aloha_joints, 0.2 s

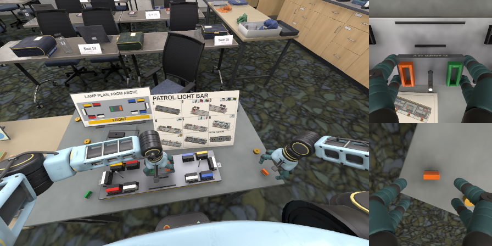R joints 41 98 -84 116 74 -49 -2, 285 -442 911, 0 0 -100, 89 45 0, 70, tips 19 -43 131, 19 43 131, -19 43 131, -19 -43 131. L joints 57 32 -90 111 -122 84 170, 351 64 926, 0 0 -100, 1 100 0, 95, tips 19 55 132, 19 -56 133, -19 -56 133, -19 56 133. Torso joints 840. Base. Camera 127 -13 1532, 60 -9 -79, -15 -99 0
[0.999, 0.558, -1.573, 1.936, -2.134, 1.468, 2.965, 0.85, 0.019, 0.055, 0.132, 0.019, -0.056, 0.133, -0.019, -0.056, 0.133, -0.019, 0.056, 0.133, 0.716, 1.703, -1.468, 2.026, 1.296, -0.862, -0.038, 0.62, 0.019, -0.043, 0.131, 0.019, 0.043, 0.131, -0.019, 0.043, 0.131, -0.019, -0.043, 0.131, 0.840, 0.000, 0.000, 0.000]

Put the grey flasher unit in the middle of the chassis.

[0.954, 0.544, -1.604, 1.874, -2.189, 1.408, 2.947, 0.72, 0.019, 0.044, 0.133, 0.019, -0.038, 0.135, -0.019, -0.039, 0.135, -0.019, 0.038, 0.135, 0.716, 1.703, -1.468, 2.026, 1.296, -0.862, -0.038, 0.62, 0.019, -0.043, 0.131, 0.019, 0.043, 0.131, -0.019, 0.043, 0.131, -0.019, -0.043, 0.131, 0.840, 0.000, 0.000, 0.000]
